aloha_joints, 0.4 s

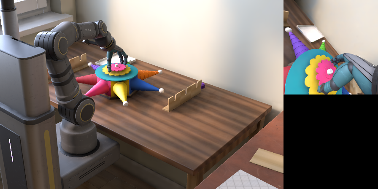R joints -1 -24 21 127 -11 42 28, 382 115 106, 0 -5 -100, 100 0 0, 69, tips 13 1 105, 20 82 105, 5 82 105. Torso joints 308. Base. Camera -812 -1034 844, 68 57 -46, 65 -76 1
[-0.010, -0.414, 0.369, 2.221, -0.190, 0.733, 0.485, 0.86, 0.013, 0.001, 0.105, 0.020, 0.082, 0.105, 0.005, 0.082, 0.105, 0.308, 0.000, 0.000, 0.000]

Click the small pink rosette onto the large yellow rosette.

[-0.009, -0.412, 0.371, 2.219, -0.190, 0.733, 0.487, 0.90, 0.012, 0.000, 0.104, 0.020, 0.083, 0.105, 0.005, 0.085, 0.105, 0.308, 0.000, 0.000, 0.000]
